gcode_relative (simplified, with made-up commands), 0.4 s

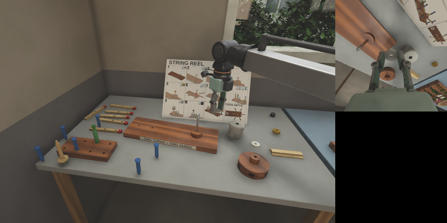R 633 -676 138, 0 0 -100, -74 -67 1, 33. Base. Camera 738 11 494, 13 -86 -49, -99 -15 0

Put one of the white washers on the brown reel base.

G91 G1 X53.8 Y24.4 Z12.8 A0.0 B0.0 C1.6 S24.4
